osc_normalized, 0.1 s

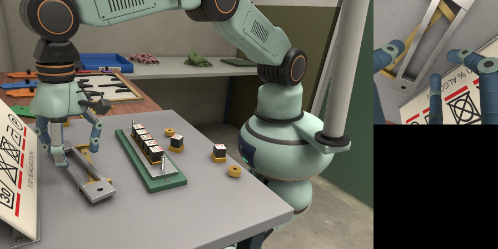R 571 303 51, 0 0 -100, 85 53 0, 55, tips 0 -54 147, 23 13 147, -23 13 146. Base. Camera 443 774 323, -20 -90 -39, -98 19 8

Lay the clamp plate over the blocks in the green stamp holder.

[0.000, 0.000, -0.025, 0.000, 0.000, 0.000, 0.23, 0.000, 0.000, 0.000, 0.000, 0.000, 0.000, 0.000, 0.000, 0.000, 0.000, 0.000, 0.000]
